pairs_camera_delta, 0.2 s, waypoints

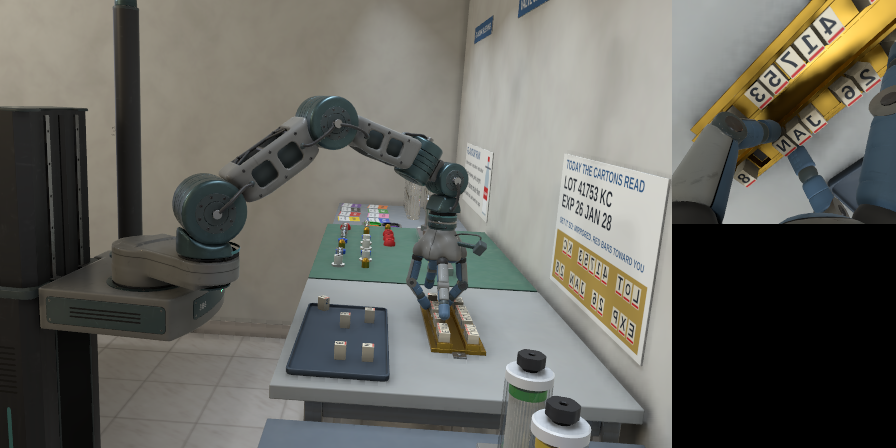R 210 165 1285, -6 99 16, -100 -6 2, 17, tips 0 -17 157, 120 0 142, 0 19 157, -116 0 145. Base. Camera 437, 5 -98 -19

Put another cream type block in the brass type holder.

position x=+0 y=-1 z=+0 grip=+3 thumb thumb_x=+0 thumb_y=-2 thumb_z=+0 index index_x=+0 index_y=+0 index_z=+0 middle middle_x=+0 middle_y=+2 middle_z=+0 ring ring_x=+0 ring_y=+0 ring_z=+0 | base forward=+0 left=+0 turn_left=+0.0
